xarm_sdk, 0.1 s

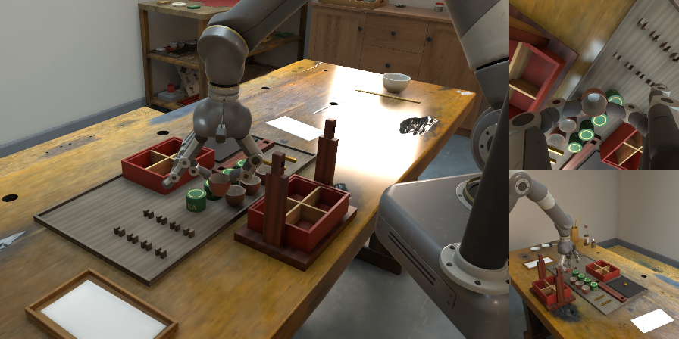R 416 370 102, 1 4 -100, 31 95 4, 36, tips 0 -31 159, 30 103 173, 0 29 160, -30 96 176. Base. Camera -400 562 567, 84 -27 -47, -29 -96 4
arm.set_servo_cartesian([415.9, 370.3, 101.5, 177.8, 0.1, 161.7])
arm.set_gripper_position(204)
arm.move_thumb(0.0, -31.1, 158.5)
arm.move_index(30.3, 102.9, 173.5)
arm.move_middle(0.0, 28.7, 160.0)
arm.move_ring(-30.3, 96.2, 175.7)
base.move(0.0, 0.0, 0.0)

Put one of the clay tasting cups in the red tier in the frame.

arm.set_servo_cartesian([412.9, 348.4, 122.4, 178.2, 0.7, 150.7])
arm.set_gripper_position(122)
arm.move_thumb(0.0, -23.2, 155.2)
arm.move_index(30.3, 107.9, 170.0)
arm.move_middle(0.0, 16.7, 155.3)
arm.move_ring(-30.3, 95.8, 175.9)
